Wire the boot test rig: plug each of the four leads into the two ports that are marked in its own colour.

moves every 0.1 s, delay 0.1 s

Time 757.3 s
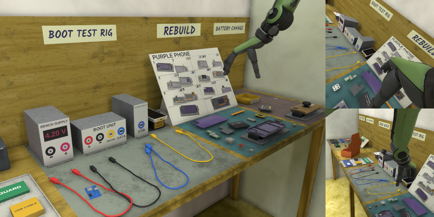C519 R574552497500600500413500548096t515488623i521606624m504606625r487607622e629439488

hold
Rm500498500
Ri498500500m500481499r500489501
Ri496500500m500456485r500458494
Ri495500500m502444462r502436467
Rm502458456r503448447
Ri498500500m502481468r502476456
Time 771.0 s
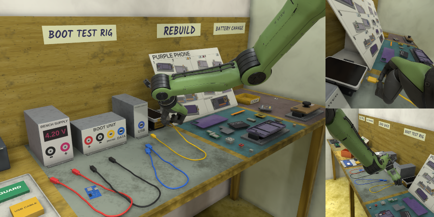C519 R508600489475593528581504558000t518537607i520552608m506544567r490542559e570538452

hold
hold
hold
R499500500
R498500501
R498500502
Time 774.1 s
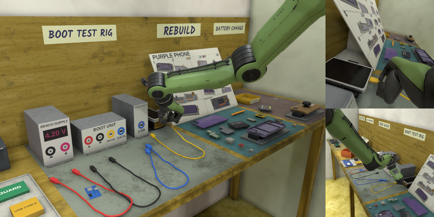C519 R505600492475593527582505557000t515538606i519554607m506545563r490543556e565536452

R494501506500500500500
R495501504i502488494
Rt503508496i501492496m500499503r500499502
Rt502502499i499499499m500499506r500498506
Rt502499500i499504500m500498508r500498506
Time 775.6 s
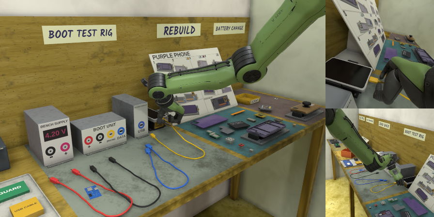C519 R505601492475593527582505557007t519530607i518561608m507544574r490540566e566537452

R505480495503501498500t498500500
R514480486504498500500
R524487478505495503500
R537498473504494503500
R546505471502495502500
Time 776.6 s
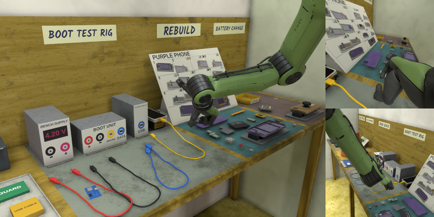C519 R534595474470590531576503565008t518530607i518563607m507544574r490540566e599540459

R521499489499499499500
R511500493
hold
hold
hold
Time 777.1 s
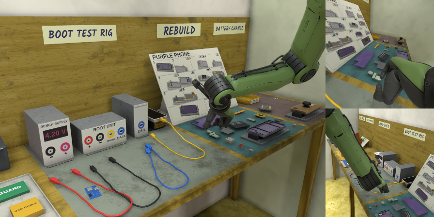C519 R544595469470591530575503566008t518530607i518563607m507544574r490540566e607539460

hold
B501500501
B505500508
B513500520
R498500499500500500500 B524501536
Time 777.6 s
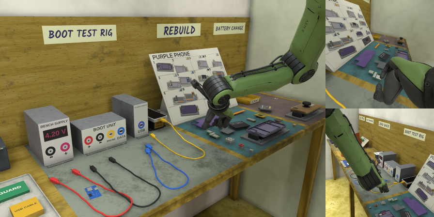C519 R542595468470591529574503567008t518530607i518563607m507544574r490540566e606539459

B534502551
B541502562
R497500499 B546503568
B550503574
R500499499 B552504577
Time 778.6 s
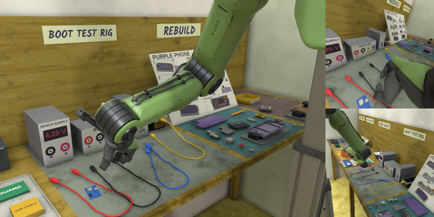C519 R466595401460591513537503593008t518530607i518563607m507544574r490540566e529539424

B519501529
R502500502 B509501513
B507501496
B515500480
B528500463
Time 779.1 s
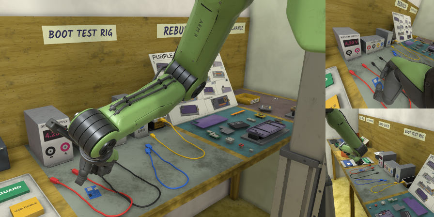C519 R458595390459591511532503595008t518530607i518563607m507544574r490540566e516539413

R498501498 B541499448
B550498437
R499501500 B557497427
B560496423
B560496423
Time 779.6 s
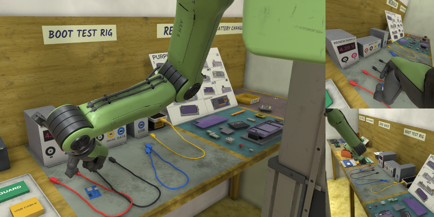C519 R449595399462591519552503586008t518530607i518563607m507544574r490540566e512538409

B555496428
B549497437
B540497449
B528498464
B515499481
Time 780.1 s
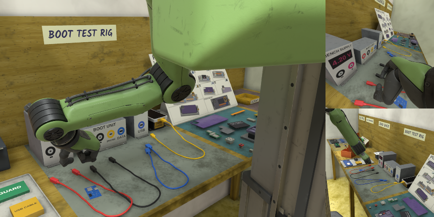C519 R445595410468591527568503573008t518530607i518563607m507544574r490540566e508538407

R501499500 B504499492
B500499486
B499499469
B500499452
R500500501 B500499440
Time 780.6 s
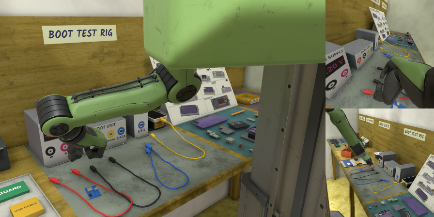C519 R452595417470591530575503566008t518530607i518563607m507544574r490540566e515539408

B500499431
B500499427
B500499427
R501500500 B500499431
B500499438
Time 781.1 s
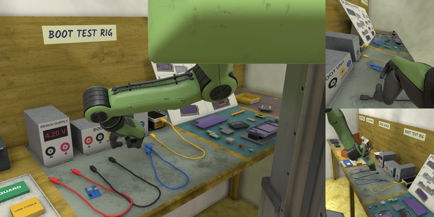C519 R477595433477591536588503548008t518530607i518563607m507544574r490540566e533538410

B500499449
R499499500 B500499464
B500499480
hold
R498500499
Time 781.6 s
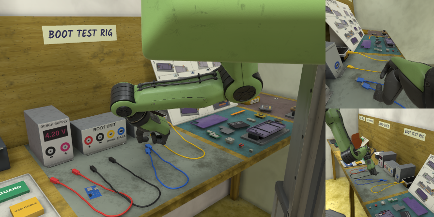C519 R493595440483591539594503535008t518530607i518563607m507544574r490540566e549538409

hold
R500500500
hold
hold
hold
R499507504500501499500t500502499 B500500500
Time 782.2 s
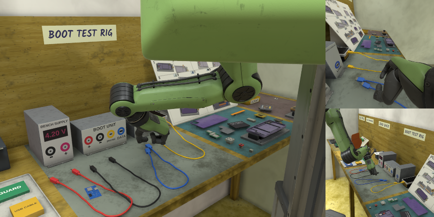C519 R493595440483591538594503535008t518530607i518563607m507544574r490540566e548539409

R498515508499503499500t500504498i500497499m500500499r500500499
R497522510498504499500t500501499i500499500m500499500r500501500
R498526510498503498500t500502499i500498499m500500499r500500499
R499525508497503498500t500500501i500499501m500500501r500500501
R499522506497502499500t500501500i500499500m499500500r500499500
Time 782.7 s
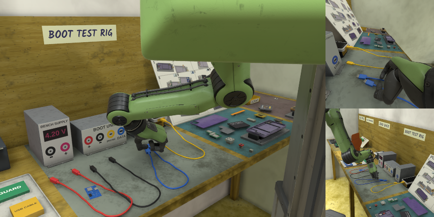C519 R492606445487592536595501530004t518533605i518561607m507544573r490540565e542542407

R499517503t500503499i500496499m500500498r500500498
R499512501498501500500t500500501i500500501m500500501r501500500
R500506500t500499501i500501501m500500501r500500501
hold
Rt500503501i500496501
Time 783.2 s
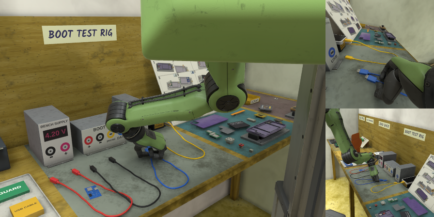C519 R492611445488593534596502528002t518534606i519560607m506543574r490540566e539544405

hold
hold
R500503501t499503500i500496500
Ri500496500
hold
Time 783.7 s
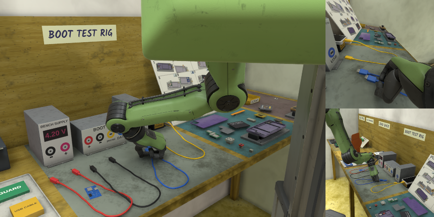C519 R492611445489593534596501528000t518538606i519556607m506543574r490540566e539544405

Rt499502501i500496501
Rt499503501i500496501
Ri500498500
Rt500504500i500501500
hold
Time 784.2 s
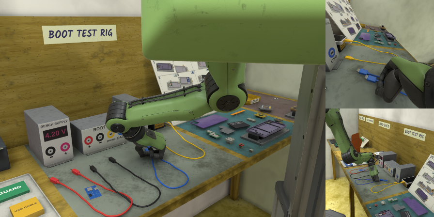C519 R492611445488593534596502528000t518539607i519555608m506543574r490540566e539544405

Rt499504500
Rt499500499i500497499r500500499
Rt500502498i501495498m500500498r500501498
Rm500500497r500500497
Rt500503498m500500497r500500497
Rt500504498m500500497r500500497
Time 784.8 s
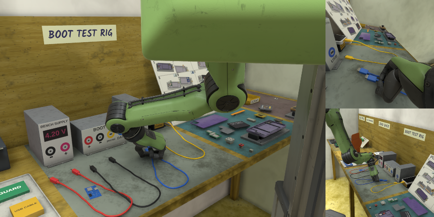C519 R492611445488593534596502528000t518540606i519555607m506544573r490540564e539544405

Rt500505498i501495498m500500497r500500497
Rt500505497m500500497r500500497
Rm500500497r500501497
Ri500495498m500500497r500501497
R500501501m500500497r500501497
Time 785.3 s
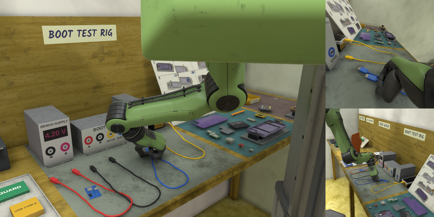C519 R492611445488593534596502528000t518540605i520554607m506544568r490541560e539544405

Rm500500497
R500495500500500500500m500500497r500501498
R500485499502500499500m500501498
R497479502502497499500r500501499
R490480510501491500500t500504499i501497499m500501499
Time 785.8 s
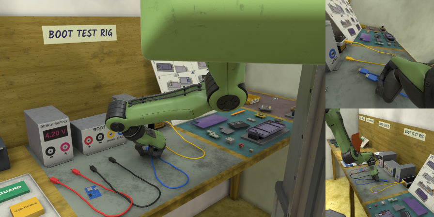C519 R492608445489593535596501528000t518540606i519554607m506544563r490542556e540543406

R484482515501486501500t499502499i500498499m500500501r500500501
R480481518501483502500t500502499m500500502r500500502
R479481517501482502500i500498499m500500503
R479481515501482501500r500499502
R480486513501484500500m500500502
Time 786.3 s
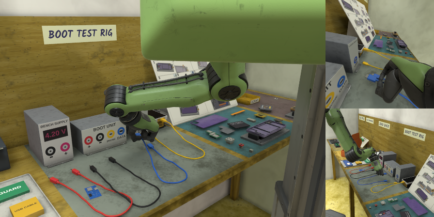C519 R483598452479592533586502550000t518540606i519554607m506544565r490543557e541538413

R482497513500488501500
R487508511499493501500r500500501
R492514508498498501500
R496513504
R499507501
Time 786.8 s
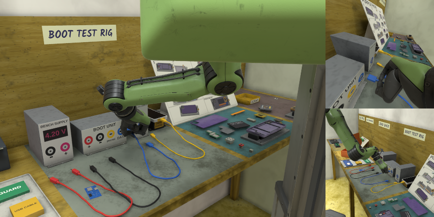C519 R475599458473592527576504565000t518540606i519554607m506544566r490542559e538537415

R500502500500500500500
hold
hold
hold
hold
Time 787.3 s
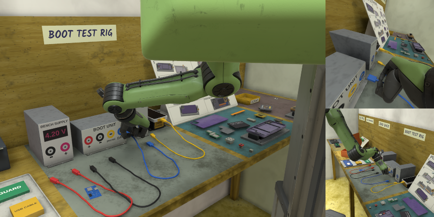C519 R474600458472592526576504565000t518540606i519554607m506544566r490542559e538537415

hold
R499500500500501499500
R498501500499502499500
hold
R498501500
hold
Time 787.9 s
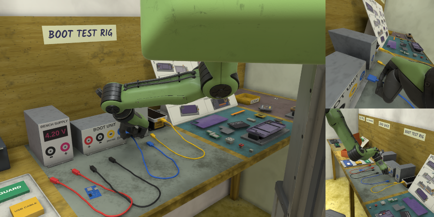C519 R474600458474593526577504563000t518540606i519554607m506544566r490542559e537538414

R499501500
hold
hold
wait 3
R499500501500499500500
R498500502
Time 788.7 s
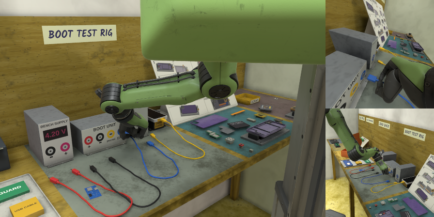C519 R474601458474593526577504563000t518540606i519554607m506544566r490542559e536538414

R498499502500499500500
R498499502
R497500503
R496500504
R494499506
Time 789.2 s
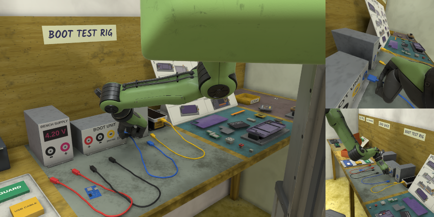C519 R472601460473593526576504564000t518540606i519554607m506544566r490542559e535538415

R491497507t500503499
R492498506t501504498i501497498r500500499
Ri501495498m500500499
Rt501505498m500500498r500501498
Rt501506497i501494497m500500497r500501498
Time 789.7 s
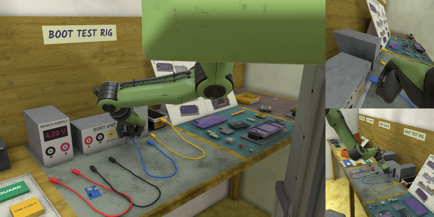C519 R471600461474593526577504564000t517540606i519556608m506544566r490542559e534538415

R495500504i501493497r500501498
R494500505
R493499506m500501499
hold
R492500506
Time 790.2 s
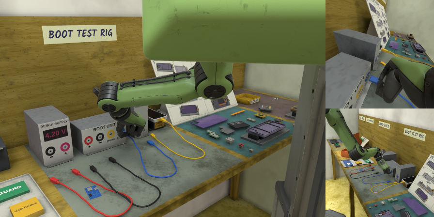C519 R471600461474593526577504564000t517540606i519555608m506545563r490543556e533538415

R492500506500499501500
hold
R493500506
R497501502
R501501498
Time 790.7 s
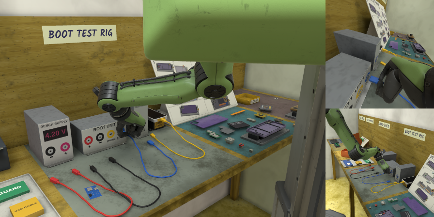C519 R471600461474593526577504564000t517540606i519555608m506545563r490543556e534538415

R505502494
R508502492i501494497r500500499
R506500493t501503498i501497498
R503500496t500502499i500498499m500499501r500500501
Rt501503499m500499502
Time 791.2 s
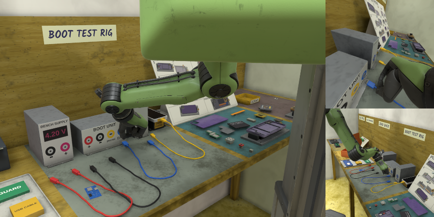C519 R473600458473593526576504565000t517541605i519553607m506545563r490543556e537538415

Ri501497499m500499501
Rt501504498i501496498
R500498499t501505498i501495497m500501499r500500499
R500489496501500500500
R500484495502500500500t500501500i500499499m500501498
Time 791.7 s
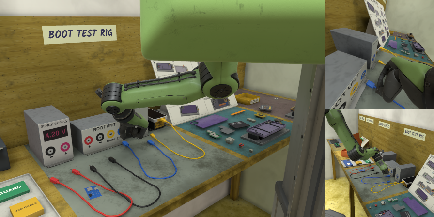C519 R474601458473593526576504565000t518542605i519553608m506544564r490543557e537538415

Rm500499501r500500501
Rm500499503r500499502
Ri500498499m500499504r500499503
R500500500m500500503r500499503 B500500502
Rm500500502 B500500512
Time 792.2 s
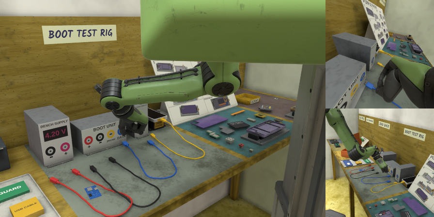C519 R474597457473592527576503565000t517541606i519553608m507544566r490542558e538537416

B500500525
R499499499 B500500531
Rm500500501 B500500521
R500500500
hold
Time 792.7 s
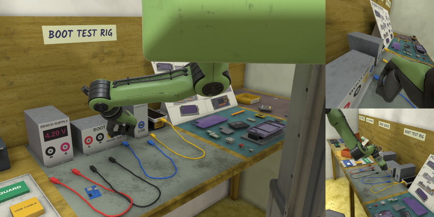C519 R464596452471592525571503570000t517541606i519553608m507544567r490542560e531537416

hold
hold
hold
R505505504501505500500
R511512509501510500500t500500499i500500499m500500501r500499501
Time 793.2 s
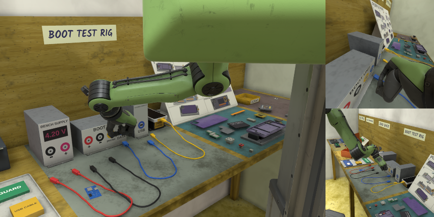C519 R464596453471592525572503570000t517541606i519553608m507544568r490542560e531537416

R514518513501513500500t500495500i499505500m500499503r500499503
R515521514501513500500t500490500i499509500m500500505r500499505
R513522512500512499500t500490501i499509500m500500505r500499505
R510522508499509498500m500500502
R504518505498504499500m500500502
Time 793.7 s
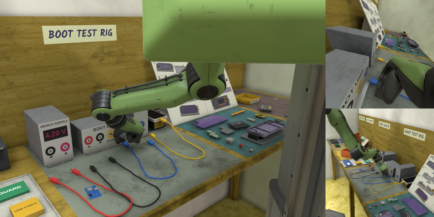C519 R471606459478592532584502554004t517533606i518561607m507544573r490540565e528539414

R501513502498501499500
R499507500
Ri500500501
Rt500504501i500496501
hold
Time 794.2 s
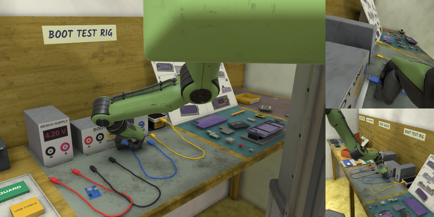C519 R472611460480593531586502550007t518531606i518563607m507543574r490540566e525541412

hold
Rt499503500i500496501
Ri500496501
R501503501i500496501
Rt499502500i500496501
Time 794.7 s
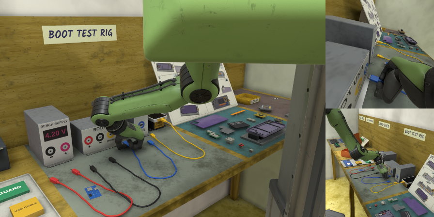C519 R472611460480593531586502550000t518535606i518558607m507543574r490540566e525541412

Rt500498500i500500501
Rt500502499i500498499m500500499r500501499
Rt500505498i501495498m500500497r500500497
Rt500506498i501495498
Ri501495498m500500497r500500497
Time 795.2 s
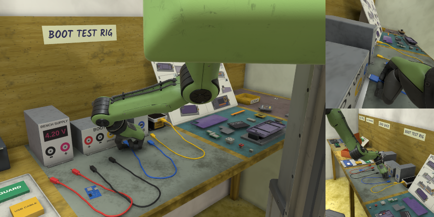C519 R472611460480593531586502550000t518535606i519556607m507544573r490540565e525541412

Rm500500497r500500497
Rt500504499i500496499m500500497
Rm500500497r500500497
Rm500500497r500501497
hold
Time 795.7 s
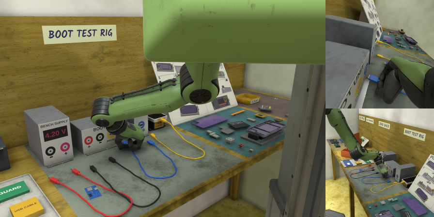C519 R472611460480593531586502550000t518538605i519554606m507544569r490540560e525541412

Rt500505498m500500497r500501498
R500501500
R500500500i501496498m500500497r500501498
hold
R502499498
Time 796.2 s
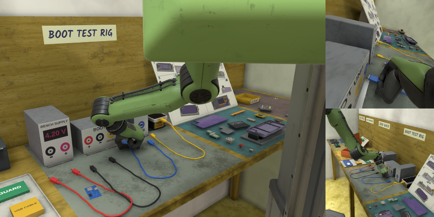C519 R472611460480593531586502550000t518538605i519554606m507544564r490542556e525541412

R504497495501500500500m500501499r500501499
R506496492501500501500t500504499i500496499
R507497491t500502500i500498500r500501500
R507501491500500500500m500500502r500500502
R506505492499500499500m500500503
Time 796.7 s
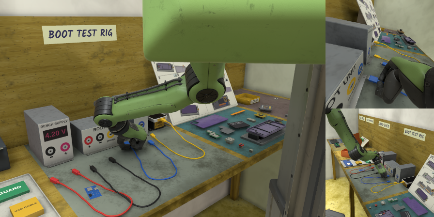C519 R474610457480593531586502550000t518538606i519554608m507545563r490543556e528540412

R504505495i500497499r500499503
R502503498m500500502
Rt500503499
Rt500504498i501496498r500500499
Rm500500499
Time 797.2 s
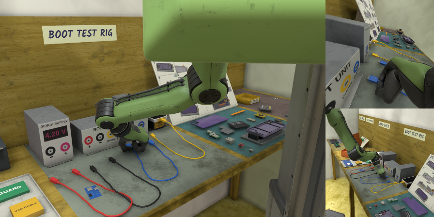C519 R476611455480593531586502550000t518538606i519554607m507544566r490542559e530541411

Ri501497498r500500499
Rt500500499i500501500m499499503r500499503
Rt500496501i499506501m499500506r500498507
Rt499495501i498507501r500498507
Rt499495502i498508502m500500506r500499505
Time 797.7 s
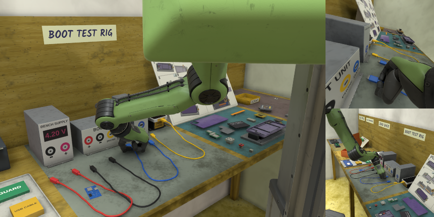C519 R476611455480593530586502550000t518536605i519556606m506544570r490540564e530541411

Rt499495502i498507502
Rt499495502i499506502m500500502
Ri499506502m500500501
hold
Rt499497501i499503502
Rt500501499i500498500m500500499r500500499
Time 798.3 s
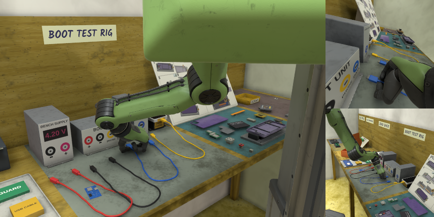C519 R476611455480593531586502550005t518533606i518562607m506544574r490540566e530541411

Rt500504498i501496499m500500497r500500497
Rt500506498i501495498
R500500500m500500497r500500497
R500497499i500497500m500500497r500500497
R500496499t500495503i499504503m500500502r500500503
Rm500499503
